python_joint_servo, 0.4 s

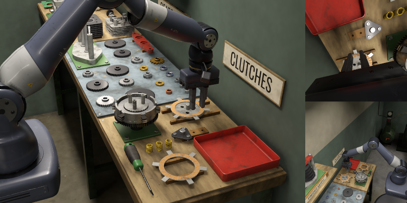R joints -5 55 62 0 64 96, 624 46 78, -1 0 -100, -100 2 1, 23. Torso joints 478. Base. Camera 83 -880 715, 33 79 -51, 92 -39 0
arm.servo_j([-0.081, 0.954, 1.083, -0.003, 1.114, 1.677])
arm.gripper.move(0.023)
torso.move(0.478)
base.move(0.000, 0.000, 0.000)

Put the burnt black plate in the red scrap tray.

arm.servo_j([-0.073, 0.663, 1.433, -0.004, 1.054, 1.661])
